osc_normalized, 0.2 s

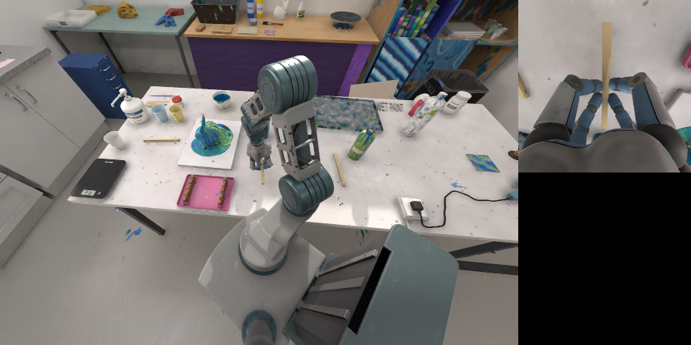R 312 -302 65, -10 -10 -99, 99 -4 -9, 17, tips 0 -16 157, 21 0 157, 0 20 157, -17 0 156. Base. Head -50 56. Camera -14 109 775, 36 -43 -83, -77 -64 0

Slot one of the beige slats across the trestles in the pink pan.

[-0.002, -0.002, 0.003, 0.000, 0.000, 0.000, 0.98, 0.000, 0.000, 0.000, 0.000, 0.000, 0.000, 0.000, 0.000, 0.000, 0.000, 0.000, 0.000, 0.000, 0.000, 0.000, 0.000, 0.000]
